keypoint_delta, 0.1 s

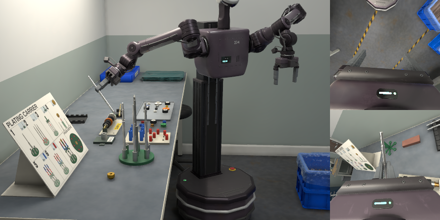R -332 439 1881, -67 54 -50, -14 57 81, 10. L 601 428 1954, 0 100 0, 91 0 42, 110. Base. Camera 659, 0 28 96, 100 1 0

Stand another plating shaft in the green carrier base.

R533499464507499494503484478 L500500500500500500500500500 B500500500
